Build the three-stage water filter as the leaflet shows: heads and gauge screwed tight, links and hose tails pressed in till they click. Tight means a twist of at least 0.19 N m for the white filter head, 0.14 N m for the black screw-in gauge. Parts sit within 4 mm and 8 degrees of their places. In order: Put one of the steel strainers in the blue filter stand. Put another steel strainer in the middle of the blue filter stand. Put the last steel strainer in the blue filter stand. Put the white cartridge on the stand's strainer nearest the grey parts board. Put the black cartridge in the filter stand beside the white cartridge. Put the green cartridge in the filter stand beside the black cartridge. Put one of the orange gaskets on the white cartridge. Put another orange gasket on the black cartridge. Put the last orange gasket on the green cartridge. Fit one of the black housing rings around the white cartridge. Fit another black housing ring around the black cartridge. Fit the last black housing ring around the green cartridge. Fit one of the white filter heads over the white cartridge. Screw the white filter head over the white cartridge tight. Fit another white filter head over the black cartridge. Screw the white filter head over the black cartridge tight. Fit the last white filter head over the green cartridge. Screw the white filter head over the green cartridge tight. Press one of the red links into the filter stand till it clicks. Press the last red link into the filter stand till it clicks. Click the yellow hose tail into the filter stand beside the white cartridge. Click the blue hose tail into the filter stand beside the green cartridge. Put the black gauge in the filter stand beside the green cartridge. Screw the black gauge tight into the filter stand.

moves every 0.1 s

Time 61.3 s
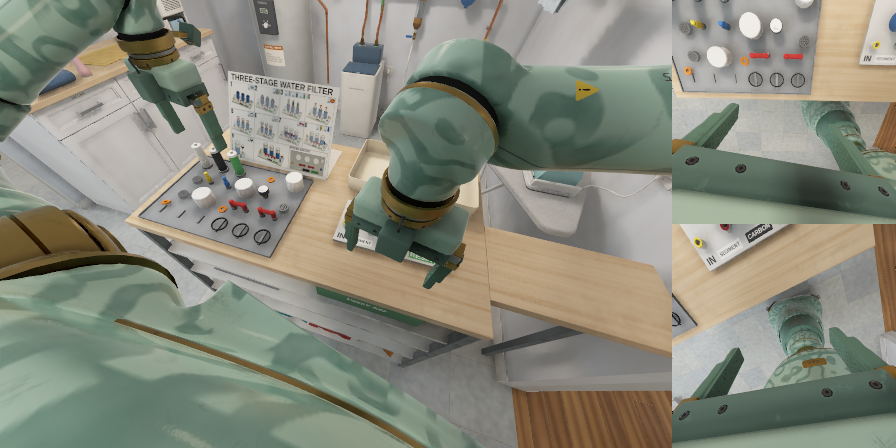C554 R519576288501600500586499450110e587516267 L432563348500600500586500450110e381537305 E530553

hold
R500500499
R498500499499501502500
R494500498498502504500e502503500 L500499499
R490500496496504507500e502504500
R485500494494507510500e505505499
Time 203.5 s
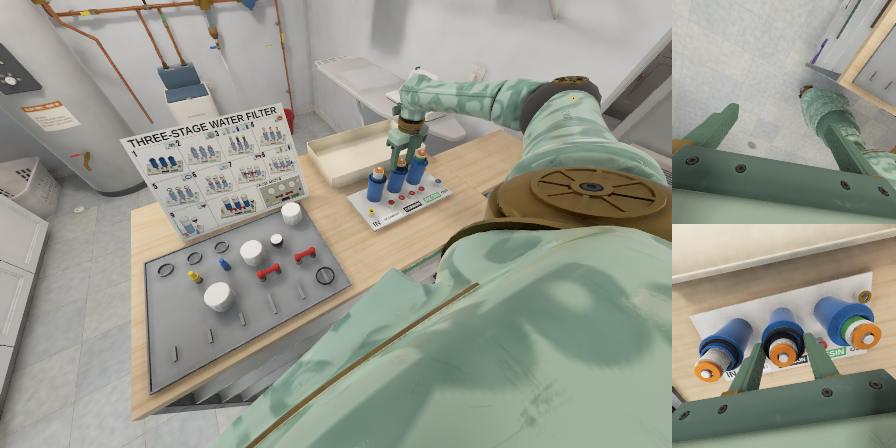C553 R552616398504600500587497550049e585543337 L366563201500600500573500568110e393537140 E457552

R500501500
hold
hold
R500503500
R500507500
hold
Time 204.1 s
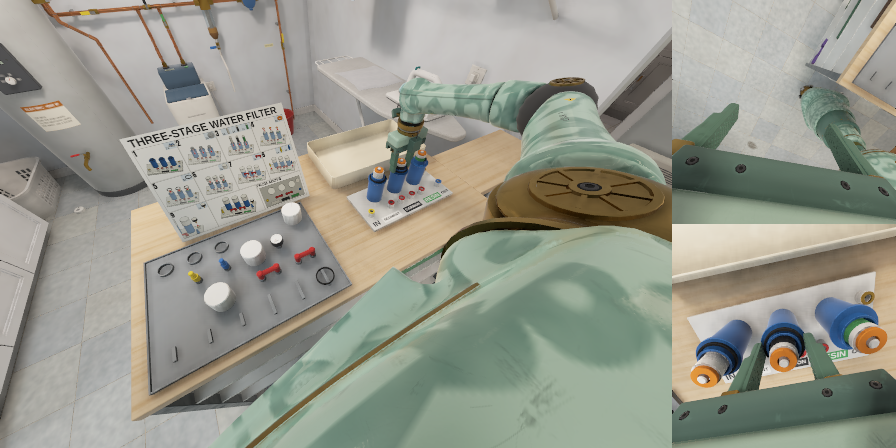C553 R552619398504600500587497550049e584543337 L366563201500600500573500568110e393537140 E457552

hold
hold
R500500500500500500510
R500500500500500500508
hold
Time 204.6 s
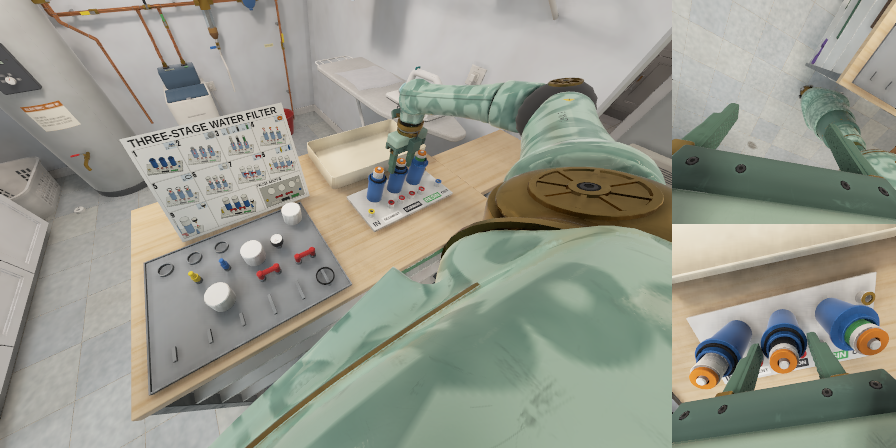C553 R552619398504600500587497550057e584543338 L366563201500600500573500568110e393537140 E457552

hold
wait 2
R500492500
R500484500
R501481500
R500481499
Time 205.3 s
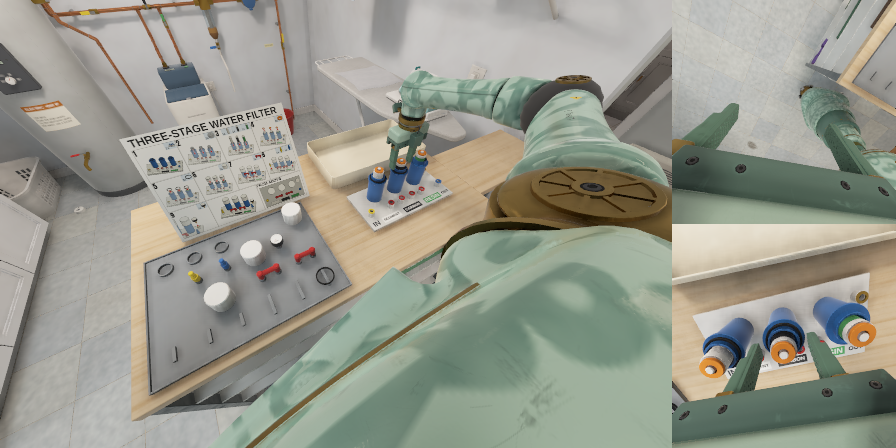C553 R552614398504600500587497550057e585542337 L366563201500600500573500568110e393537140 E457552

R495476494
R489471488
R481474476
R473482465
R469492459
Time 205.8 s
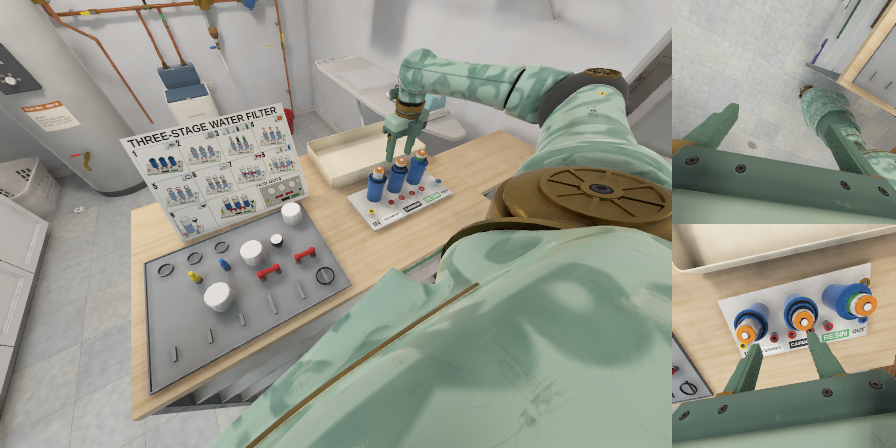C553 R544602389504600501587496550057e589539334 L366563201500600500573500568110e393537140 E457552

R468499457499500501504
R469506457
R469509457499500501500
R469512457499500501500
R470514456
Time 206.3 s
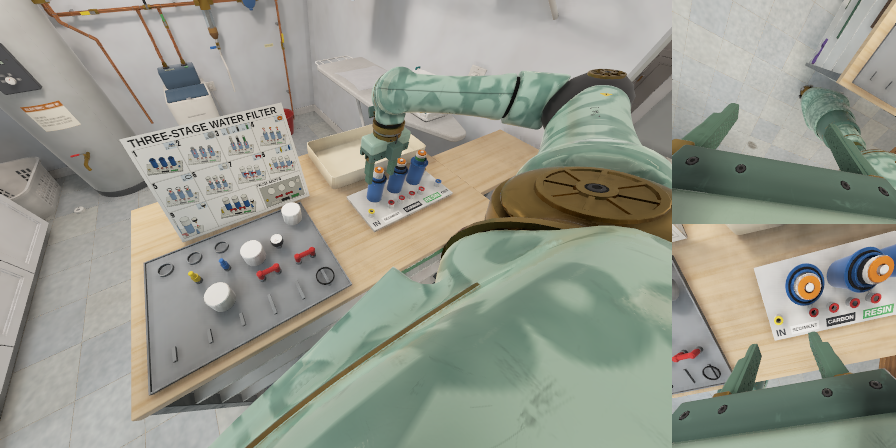C553 R528604367503600501587497550061e590540334 L366563201500600500573500568110e393537140 E457552

R470516456499500501500
R471516458499500502500
R471517458e484506511
R471518458
R472519459499499501500
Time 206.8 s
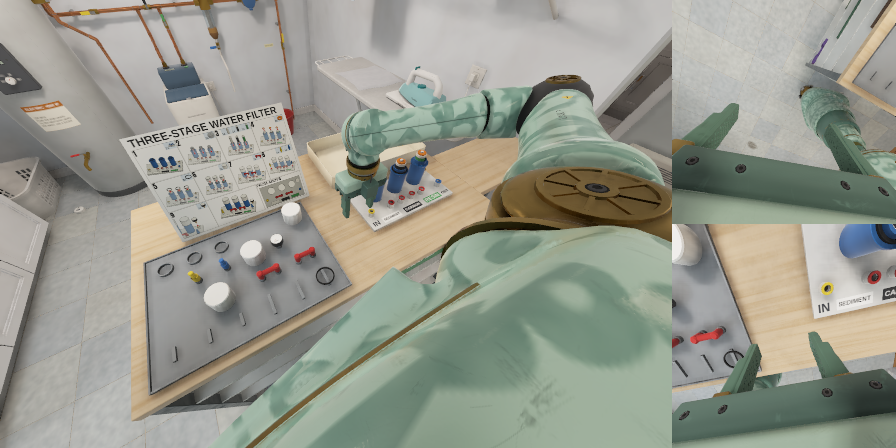C553 R514612347502600501587498550061e582543339 L366563201500600500573500568110e393537140 E457552

R473521459
R473522460499500501500
R473523460
R474524460
R476525463500500502500
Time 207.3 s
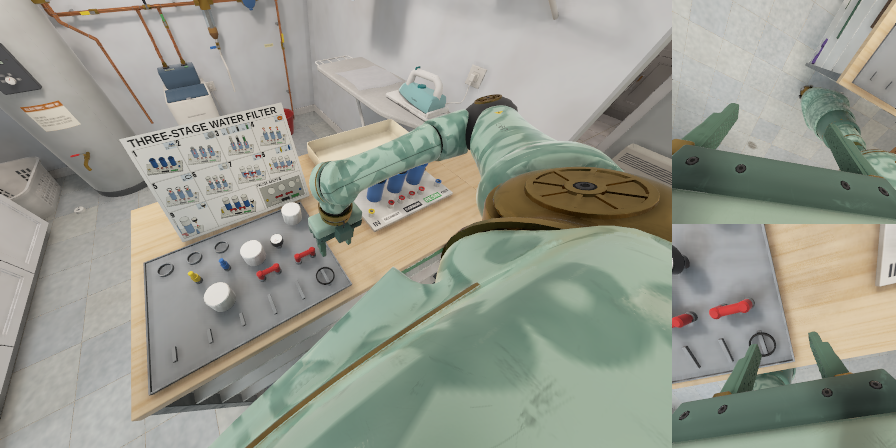C553 R498625324501600500587499550061e564554345 L366563201500600500573500568110e393537140 E457552

R481525470
R486523479499500501500
R493514489
R498504496
hold
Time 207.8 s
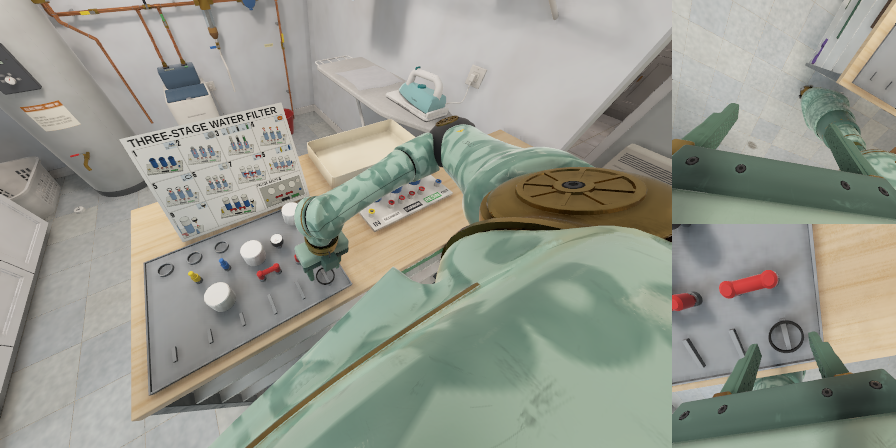C553 R491635314500600500587500550061e554562346 L366563201500600500573500568110e393537140 E457552

hold
R501511500
R502521499e499507498
R502518499
R501509500
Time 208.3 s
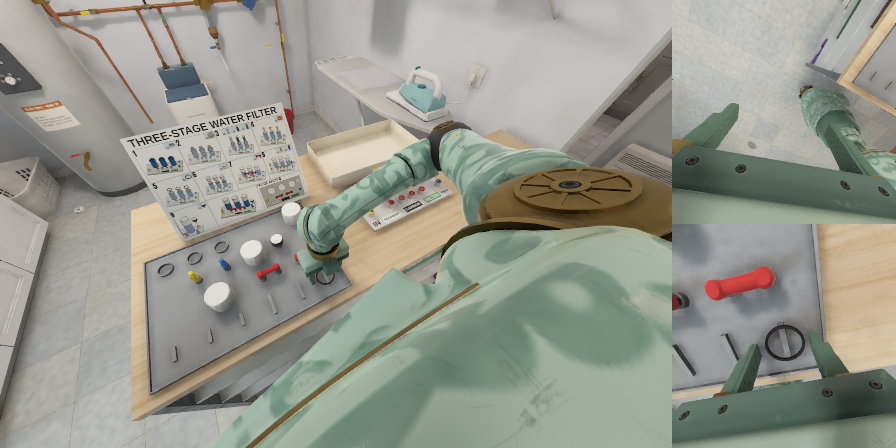C553 R492641314500600500587500550061e553564345 L366563201500600500573500568110e393537140 E457552

hold
hold
hold
hold
R500499500500500500496
hold
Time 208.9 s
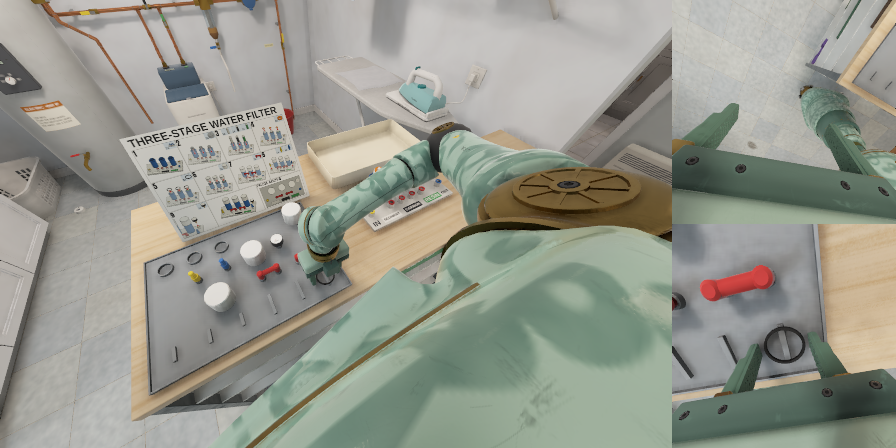C553 R492641314500600500587500550057e554564345 L366563201500600500573500568110e393537140 E457552

R500499500500500500496
hold
R500499500500500500496
hold
R500500500500500500496
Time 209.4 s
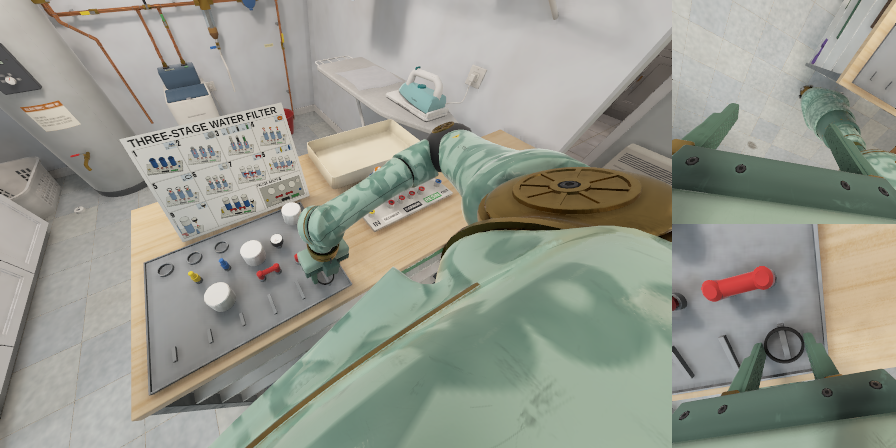C553 R492641314500600500587500550049e554564345 L366563201500600500573500568110e393537140 E457552

hold
R500500500500500500496
hold
R501500500500500500496
hold
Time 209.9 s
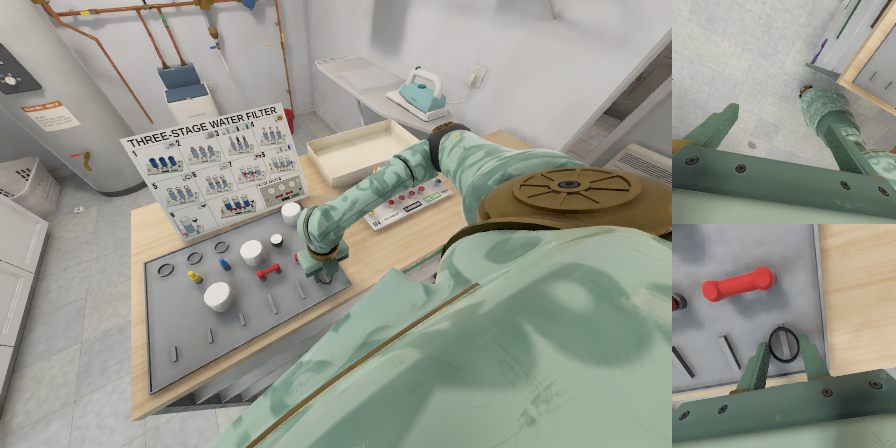C553 R492641314500600500586500550038e553564345 L366563201500600500573500568110e393537140 E457552

R501500499500500500496
hold
R500500500500500500496
hold
R500499500501500500496
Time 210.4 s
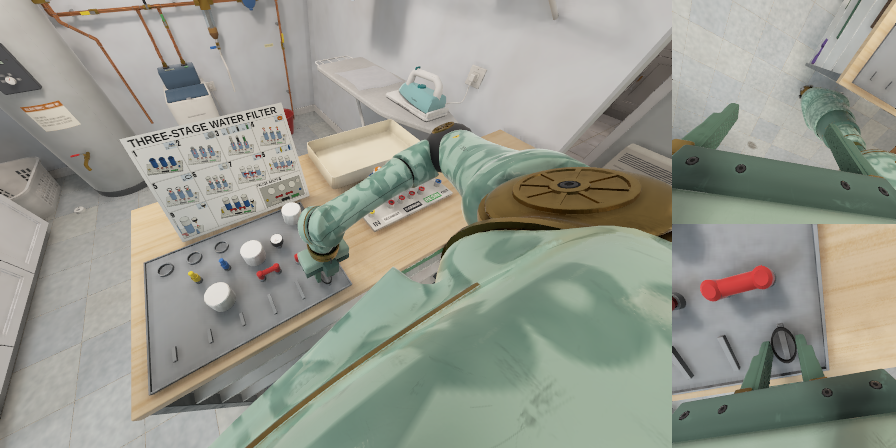C553 R492641314500600500587500550030e554564345 L366563201500600500573500568110e393537140 E457552

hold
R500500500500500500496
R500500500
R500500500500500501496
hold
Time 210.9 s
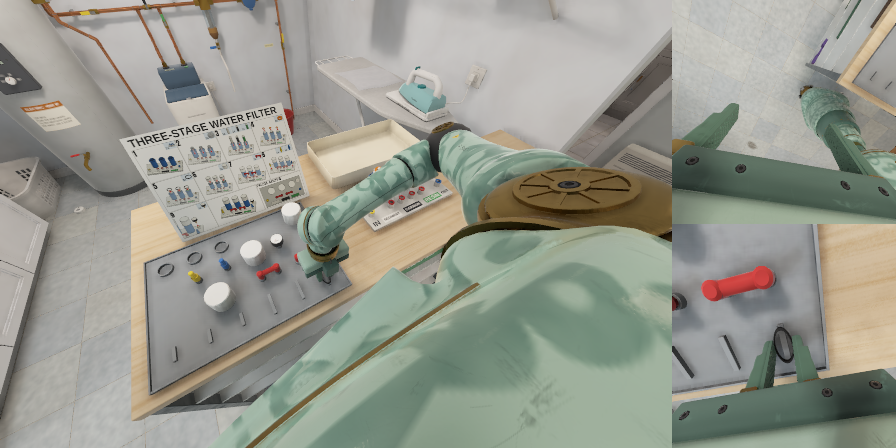C553 R492641314500600500587500550022e554564345 L366563201500600500573500568110e393537140 E457552

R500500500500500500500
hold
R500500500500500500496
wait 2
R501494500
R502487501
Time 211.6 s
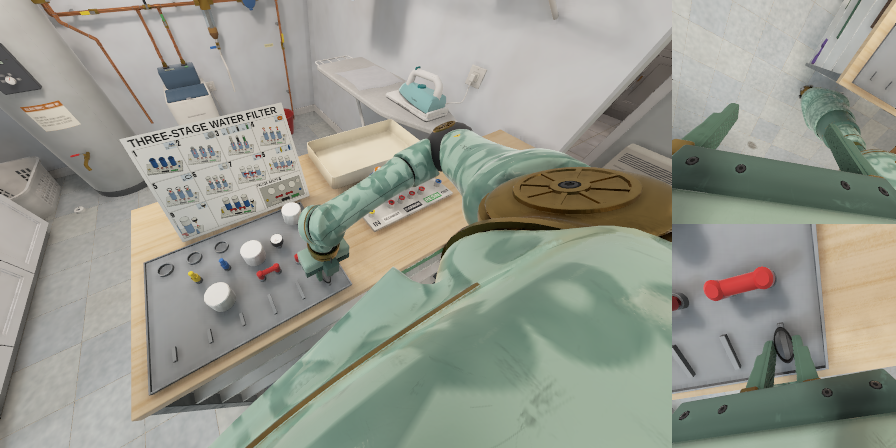C553 R492639314499600500587500550022e554564345 L366563201500600500573500568110e393537140 E457552

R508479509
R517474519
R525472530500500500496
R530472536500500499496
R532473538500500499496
